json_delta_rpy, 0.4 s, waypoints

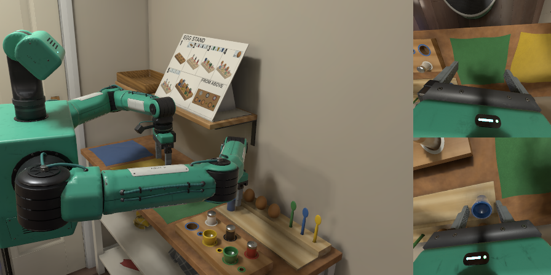R 682 59 55, -1 0 -100, -21 98 0, 64. L 460 200 178, 0 0 -100, 0 100 0, 110. Base. Camera 116 -977 741, 38 86 -35, 92 -39 3

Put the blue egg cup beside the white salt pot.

{"right": {"position": {"x": 0.0, "y": 0.0, "z": -1.8}, "rotation": {"roll": 0.0, "pitch": -0.1, "yaw": 0.0}}, "left": {"position": {"x": 0.0, "y": 0.1, "z": -0.1}, "rotation": {"roll": 0.1, "pitch": -0.1, "yaw": 0.0}}}
